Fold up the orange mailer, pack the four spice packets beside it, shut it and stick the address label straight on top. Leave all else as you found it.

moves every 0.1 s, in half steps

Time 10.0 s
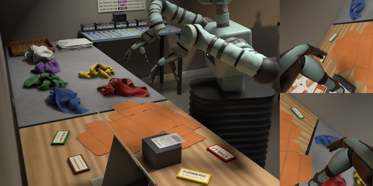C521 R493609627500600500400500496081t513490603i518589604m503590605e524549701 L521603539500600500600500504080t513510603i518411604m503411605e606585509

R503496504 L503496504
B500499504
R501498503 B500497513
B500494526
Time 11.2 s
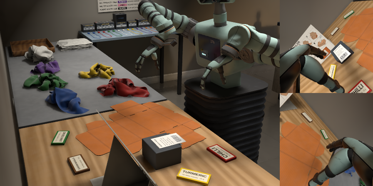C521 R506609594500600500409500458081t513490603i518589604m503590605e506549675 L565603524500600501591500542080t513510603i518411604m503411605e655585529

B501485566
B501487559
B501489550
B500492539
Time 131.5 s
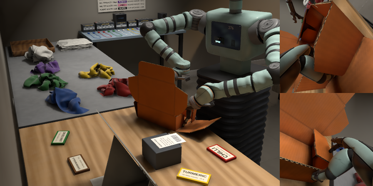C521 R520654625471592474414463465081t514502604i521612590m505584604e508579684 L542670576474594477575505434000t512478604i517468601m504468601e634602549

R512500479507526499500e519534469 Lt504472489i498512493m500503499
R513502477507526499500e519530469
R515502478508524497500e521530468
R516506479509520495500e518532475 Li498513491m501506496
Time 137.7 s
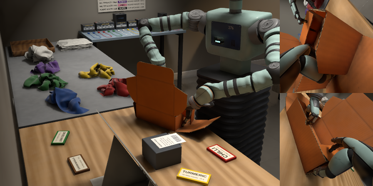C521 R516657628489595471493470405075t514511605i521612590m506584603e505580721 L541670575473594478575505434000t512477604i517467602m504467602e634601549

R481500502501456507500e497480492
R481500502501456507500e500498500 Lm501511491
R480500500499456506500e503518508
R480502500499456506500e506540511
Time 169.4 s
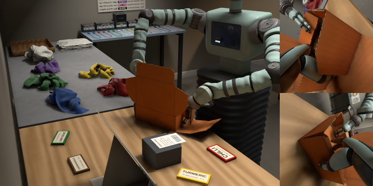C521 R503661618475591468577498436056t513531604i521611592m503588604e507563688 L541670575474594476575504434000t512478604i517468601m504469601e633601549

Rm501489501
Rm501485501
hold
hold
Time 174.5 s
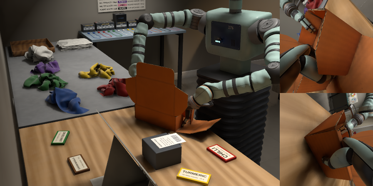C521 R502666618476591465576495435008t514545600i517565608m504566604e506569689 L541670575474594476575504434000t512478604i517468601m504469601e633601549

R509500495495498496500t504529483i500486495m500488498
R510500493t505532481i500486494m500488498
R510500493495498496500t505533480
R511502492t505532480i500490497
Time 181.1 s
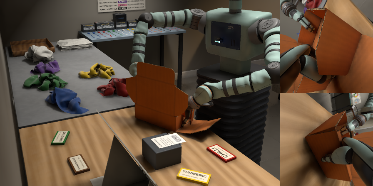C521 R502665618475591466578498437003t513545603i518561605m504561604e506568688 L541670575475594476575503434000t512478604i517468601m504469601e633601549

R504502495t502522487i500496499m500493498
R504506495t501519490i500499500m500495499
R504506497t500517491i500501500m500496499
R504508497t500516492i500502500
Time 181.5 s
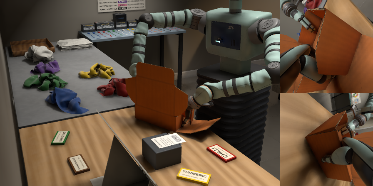C521 R502666618475591466578498437005t512545603i518563605m504562604e506569688 L541670575475594475575503434000t512478604i517468601m504469601e633601549

R504510497t500514493m500497499
R504510497t500513494i500501500m500497500
R502512496i500501500m500498500
Rt501512495i500502501
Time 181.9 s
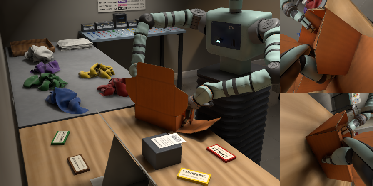C521 R502667618475591467577498437006t511544603i518564605m504562604e506569687 L541670575474594475575503434000t512478604i517468601m504469601e633601549

Rt503512495
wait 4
R501510498t503516492i500496499m500497499
R500508500t503518492i500495499m500496499
R498508499
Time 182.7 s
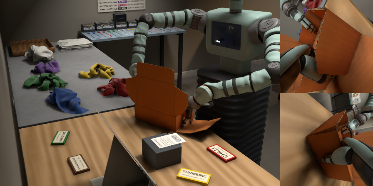C521 R502666618475591467577498437005t512545603i518563605m504562604e506569688 L541670575475594476575503434000t512478604i517468601m504469601e633601549

R498508499i500499500
hold
R500508500m500495499
Ri499498500
hold
R500512500
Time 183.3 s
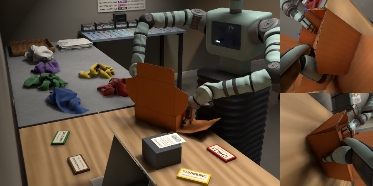C521 R502666618475591467577498436005t512545603i517563605m504562605e506569688 L541670575474594476575503434000t512478604i517468601m504469601e633601549

R500514500
R500516500
R498520499
hold
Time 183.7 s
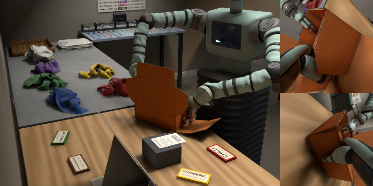C521 R502667618475591467577498436005t511545603i517563605m504562605e506569687 L541670575474594476575504434000t512478604i517468601m504469601e633601549

hold
R498520499
hold
hold
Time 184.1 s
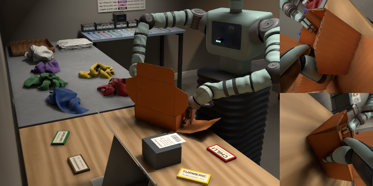C521 R502667618475591467577498436005t511545603i517563605m504562605e506569687 L541670575474594476575504434000t512478604i517468601m504469601e633601549

R498512499t505520489i500495499m500494499
R498504499t507530480i500486497m500490497
R500498500t507531478i500485496m500489496
R500494500i500484495m500487496
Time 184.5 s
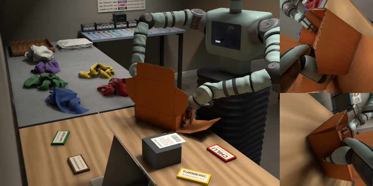C521 R501667618474591467577499436003t512546602i517562605m504562605e506568688 L541670575475594476575503434000t512478604i517468601m504469601e633601549

R501492498
R501490498t506530479
Rt506531479i499485496
R502496501 L502506501
hold
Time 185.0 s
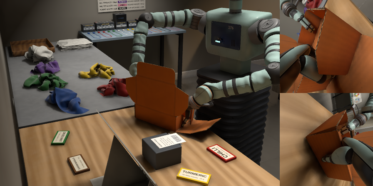C521 R501666618474591467577499437003t512546603i517562605m504562605e506568688 L541670575475594476575503434000t512478604i517468601m504469601e633601549

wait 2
L502498501500500500500
Lt503466485
hold
L501498503
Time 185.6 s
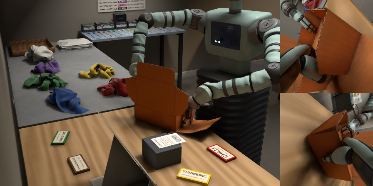C521 R501666618474591467577499437003t512546603i517562605m504562605e506568688 L541670575475594476575503434000t513478604i517468601m504469601e633601549

hold
L502496501500500500500
hold
hold
hold
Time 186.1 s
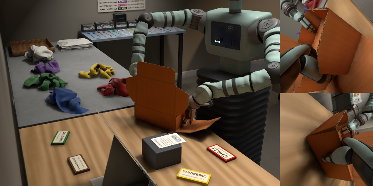C521 R501666618474591467577499437003t512546603i517562605m503562605e506568688 L541670575475594475575503434000t513478604i517468601m504469601e633601549

Lt502471489i497515489m501510491
Lt500489497i499506496m501504497
Lt500501500i500499500m500499500
Lt500501500i500499500m500499500
Lt500502500i500499501m500499500
Lt500503500i500499501m500498500
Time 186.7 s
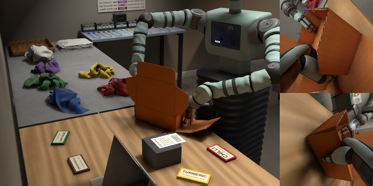C521 R501666618474591467577499437003t512546603i517562605m503562605e506568688 L541670575475594475575503434000t513479604i517465602m504467602e633601549

Lt500505500i500495501m499493501
Lt500509500i501479501m499481503
Lt500512500i501477501m499481502
Lt500511501i501477500m500485502
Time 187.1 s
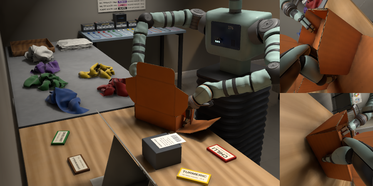C521 R501666618474591467577499437003t512546603i517562605m503562605e506568688 L541669575475594476575503434020t512484604i518451604m503451604e633601549

Rt505531479 Lt501509501i500484499m500491501
Li500496501
L504500502i500502501
L508498497
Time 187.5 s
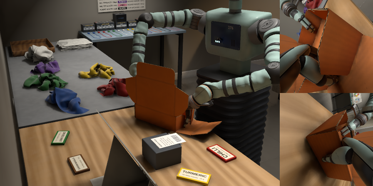C521 R501666618474591467577499437003t512546602i517562605m503562605e506568688 L541669575475594475575503434036t512489604i518439605m503442605e633601549

L513494491499498497500t502499500i500501500
L517482488497496496500t501494500i500501500m500499500
L514468489497498496500i500501500
L509458491500498496500t500494500
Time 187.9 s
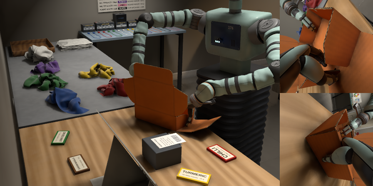C521 R501666618474591467578499437003t511546602i517562605m503562605e506568688 L544666572477594474577500436032t513486604i518441605m503441605e635598547

L505454494504498495500t500495500
L507448499508492497500t501487498i500508498m500504499
L510440502511484501500t500499500i500500501m500500501
L516436508512476503500t500494499i500503500m500502500
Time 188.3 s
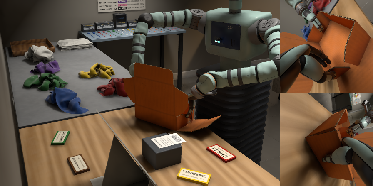C521 R501666618474591466578499437003t511546602i517562605m503562605e506568689 L545655571481595477581502441020t513477604i518445605m503443605e638591545

L523438513511470505500t499503501i500496501m500498501
L529458518509468504500
L533480524507468503500
L540492532506468505500
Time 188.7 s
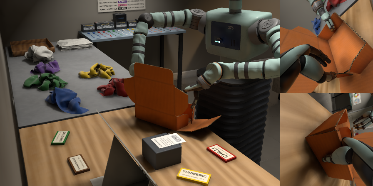C521 R501666618474591466578499437003t511546602i517562605m503562605e506568689 L551646575483596480592508462025t512479605i518442606m503441606e645592544

L542496537505470504500
L529498527503480504500
hold
hold
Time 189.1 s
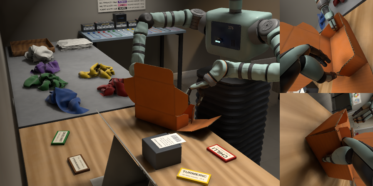C521 R501666618474591466578499437003t511546602i517562605m503562605e506568688 L557646580483596480596512477025t512480605i518441606m503441606e649597545

hold
hold
L501496503
L501496503
L499498502
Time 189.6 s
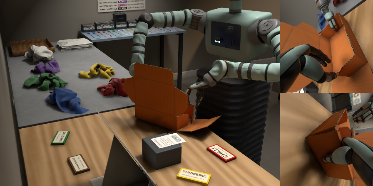C521 R501666618474591466578499437003t511546602i517562605m503562605e506568688 L557646580484597480596511476025t512480605i518441606m503441606e649597545

hold
hold
hold
L504516506500494500500
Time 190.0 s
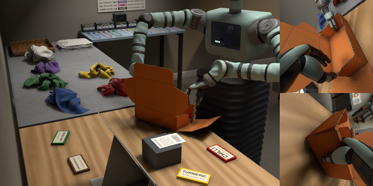C521 R501666618474591466578499437003t511546602i517562605m503562605e506568688 L557646580484597480596511476025t512480605i518441606m503441606e649597545

L505536509500488500500
L503542508
L503538504499496502500
L500532500
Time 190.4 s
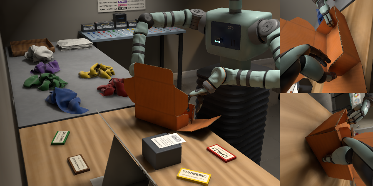C521 R501666618474591466578499437003t511546602i517562605m503562605e506568688 L557656581484596479598512482025t512480605i518441606m503441606e649605548

L499526497
L500516500
hold
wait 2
Lt500494500i500506500m500506500
